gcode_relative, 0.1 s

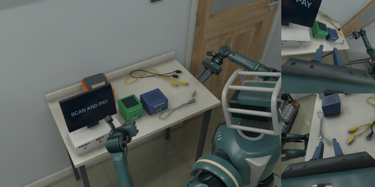R 443 -387 91, 22 78 -59, 96 -28 -2, 30. L 477 204 209, 39 -80 -45, -70 -58 43, 32. Base. Camera -106 821 1182, 47 -56 -68, -78 -63 -2

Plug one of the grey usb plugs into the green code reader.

T1 G91 G1 X1.4 Y4.2 Z-10.2 A0.2 B-0.1 C0.3 S29.8
T2 G91 G1 X0.1 Y-1.7 Z-0.3
